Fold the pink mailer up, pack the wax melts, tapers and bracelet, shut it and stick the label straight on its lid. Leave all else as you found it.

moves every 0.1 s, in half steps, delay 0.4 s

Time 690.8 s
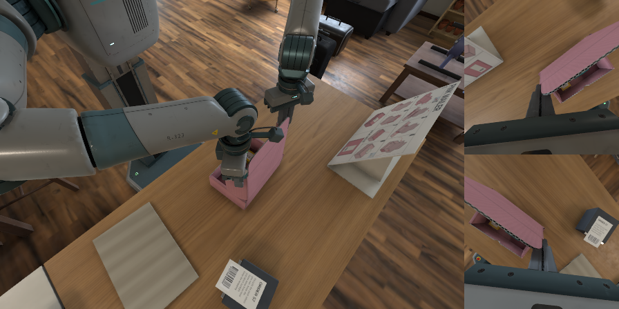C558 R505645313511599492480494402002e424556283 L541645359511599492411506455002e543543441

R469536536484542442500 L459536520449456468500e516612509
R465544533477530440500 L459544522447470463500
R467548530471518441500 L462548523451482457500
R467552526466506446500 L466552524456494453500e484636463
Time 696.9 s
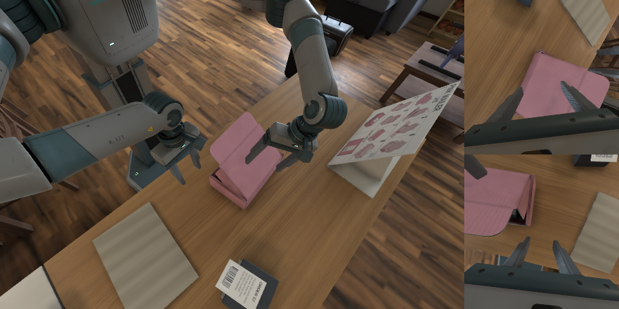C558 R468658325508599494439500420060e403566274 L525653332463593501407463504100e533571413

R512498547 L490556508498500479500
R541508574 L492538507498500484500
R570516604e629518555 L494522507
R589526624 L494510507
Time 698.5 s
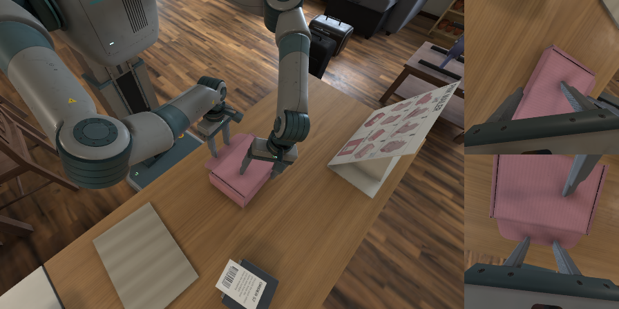C558 R490677361508599493439499420060e443582298 L522672333479598500402479504100e532575413

R527452477 L500480504502500544500
R523436482e500452489 L501482504502500544500
R516432485499500498500 L498484505501500536500
R513432489 L495488504501500525500
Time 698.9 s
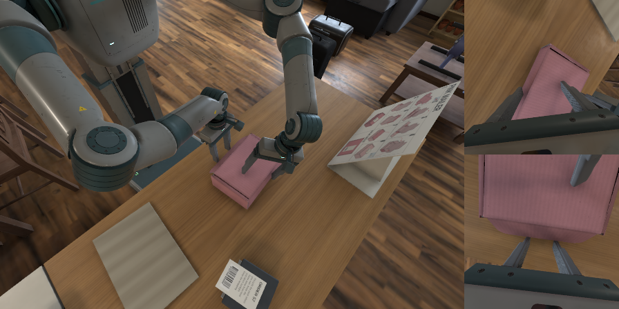C558 R492685360507600494440500420060e442587299 L524671333468595501405468503101e531579412

R518442485 L491490505499500515500
R531460475
R536478471 L491496505500500500500
R529490476 L491500505500500489500
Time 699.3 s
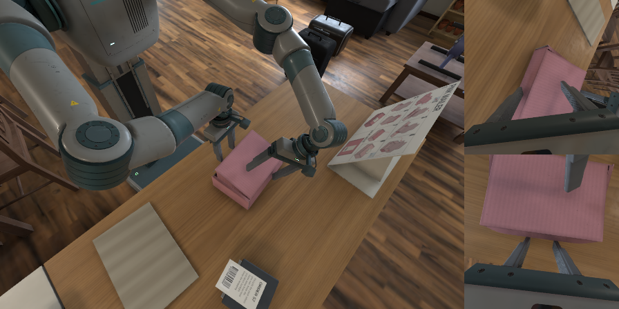C558 R496677357508600494440500420060e442581297 L526668333447585502415447503101e525588406

R515496488 L490504506500500478500
R502496499 L488508507500498468500e548454546
R492494507 L485514506499500460500
R482492514 L484518504498500456500
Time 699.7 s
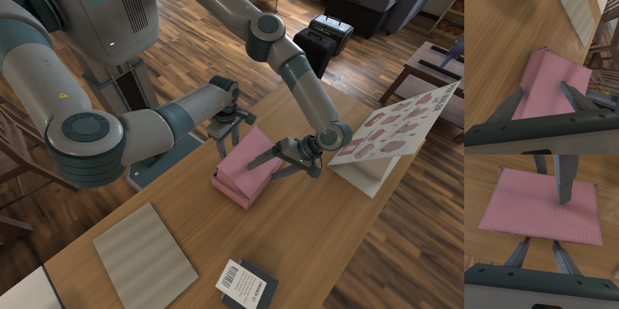C558 R499670354508600494440500420060e442576296 L526668333442581502419442504101e521590402

R472490517 L486518503499500458500
R464484523 L486518503498500460500
R461476526 L492520501498500467500
R461466528e502476499 L496520500499500475500
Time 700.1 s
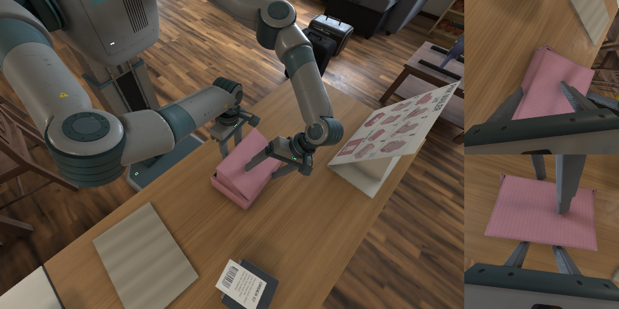C558 R501670353508600494440500420060e442576297 L525669333455589502411455503100e529583410

R468466523e502476499 L499518498500500483500
R480474514 L500512500
hold
R496496501
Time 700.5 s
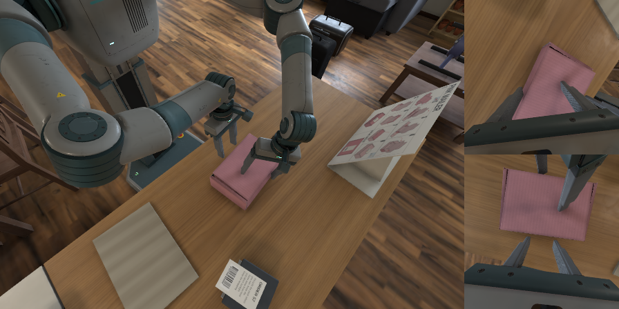C558 R496668357508599494440500420060e442576296 L523672334477597501403477504100e532575412

hold
hold
hold
R498492501e500496500 L500502500e493496494
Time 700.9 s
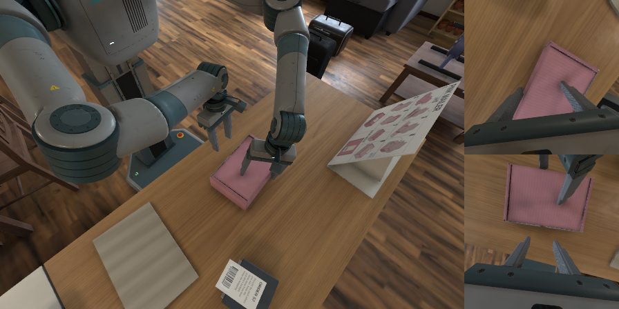C558 R492663360509599494440500420060e442572296 L523673333484599500401484504100e531574412

R498478501e500482500 L500488500e493482494
R500460500e500464500 L500468500e495466491
R498444501e500450500 L498446501e497452497
R499432503e499442498 L498430501e497442499
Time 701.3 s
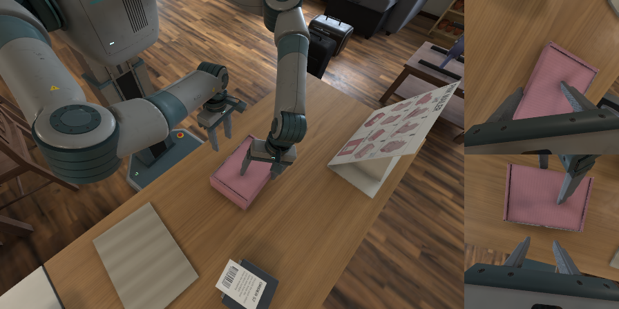C558 R492663360508599494440500420060e442572296 L523673333483599501402483504100e531574412

R497432503e499440498 L499430503e497442499
R497436503e500442500 L499434503e497446497
R498440501e500444500 L499440503e497448497
R498448501e500450500 L498448501e496456495
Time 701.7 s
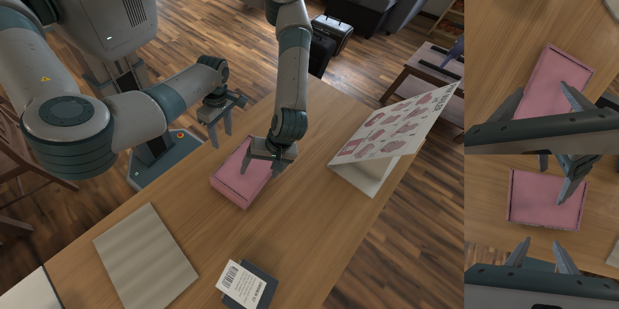C558 R492657359508599494440500420060e442567296 L523668333484599501401484504100e531569411

R498452501e500456500 L499452503e497460497
R498454501e500456500 L499452503e497460497
R499454503e500458500 L499452503e497460497
R499458503e500460500 L499458503e495462498
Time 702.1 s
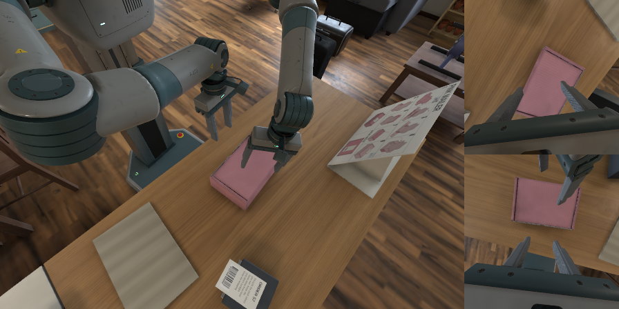C558 R492646360508599494440500420060e442557296 L523658333484599501401484504100e531558411

R499468503e501468502 L498468501e493472494
L498482501
hold
hold
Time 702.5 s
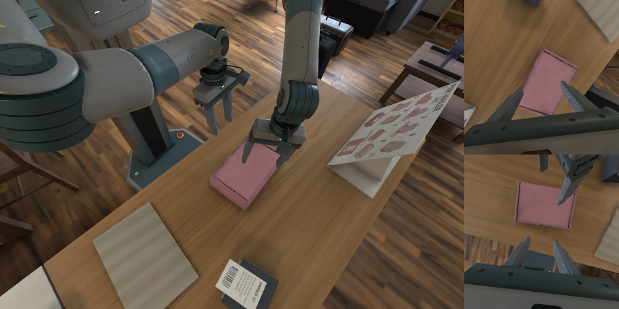C558 R492639359508599494440500420060e442549296 L523650333484599501401484504100e531550412

hold
hold
hold
R494514457482482498470 L497498503499486498460
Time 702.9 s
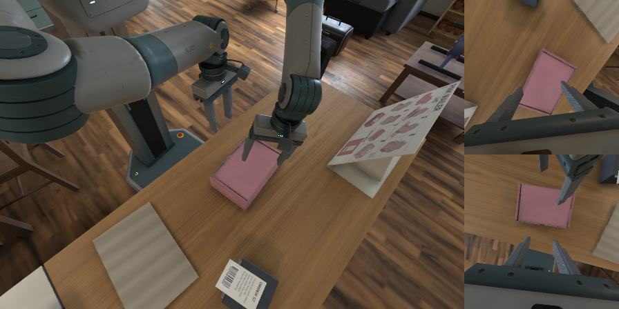C558 R492636360508599494440500420060e442545296 L523647333484599501401484504100e531546411

R491532411466466494500 L496500501500474496460
R490544375452452493500 L496500501502462495460
R490546364448448492500e484492487 L496500500502460495475
R492542362446448493500e483488485 L493500498504458494500
R490538364446448493500e482496486 L496502500503458492500
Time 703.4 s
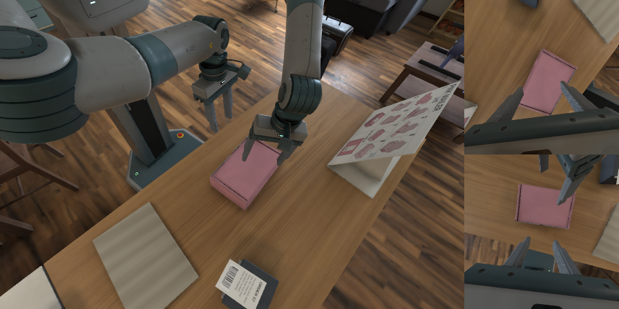C558 R492636358509599492441499419048e442545296 L523647333485599501401485502085e531546411

R491536366446446493500e467518476 L496502500503458492500
R490534369446446493500e443550462 L496500500502458493500
R491532371446446493500e417580453 L494500500502458495500
R491528371445448491500e396590446 L496500500502460495500
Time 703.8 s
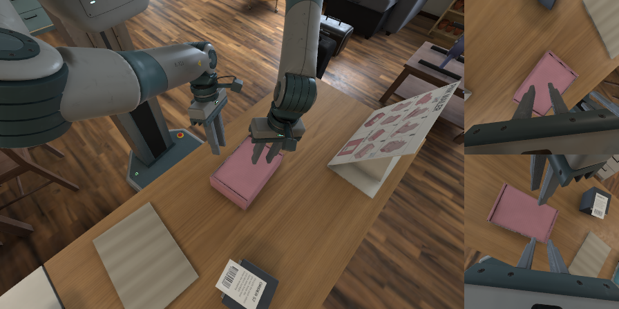C558 R491644337518593469465477409030e439543293 L523648333488599499403488480035e531544411

R493524372445448491500e378590446 L496500500502460495500
R492522373445448491500e367584450 L496500500502460493500
R492520374445446491500e357578457 L496500501502458493500
R492520374445446491500e351572465 L496500501503458492500
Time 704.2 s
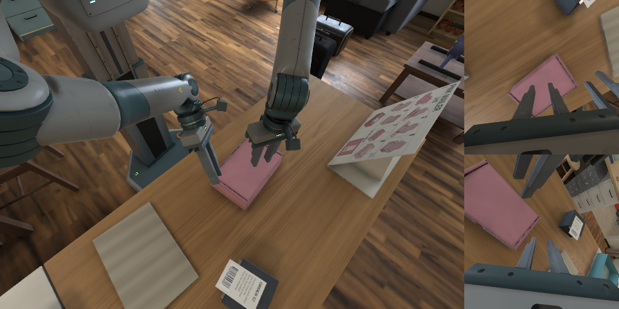C558 R490651315534580451492450414030e431549288 L522648332492600498410492457035e530542410

R493518376445446491500e348566473 L496502501504458494500
R493514376445446491500e361556483 L496500500502462495500
R492512379445446491500e374546491 L497500503501472497500
R493508387447448490500
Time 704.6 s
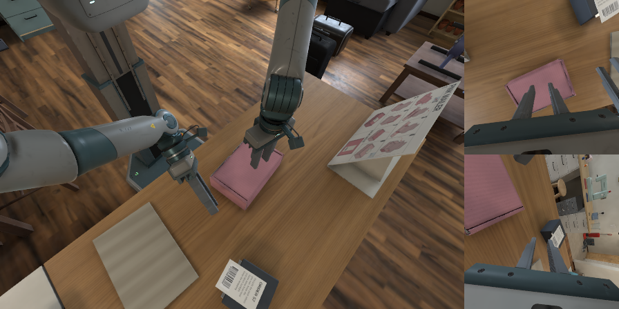C558 R489655293553562442513427433030e410563279 L522649332496600498422496437035e529540408

R493506421462462495500 L500498504
R495504459478478498500
R498500488
hold
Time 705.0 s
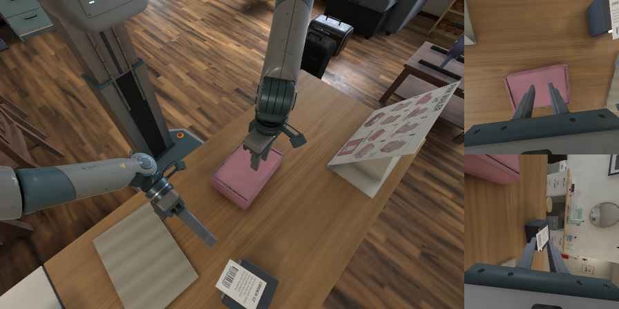C558 R488658273573541446524410465030e387572276 L521649332500600499438499422035e528538406

hold
hold
hold
R516532492496500491500
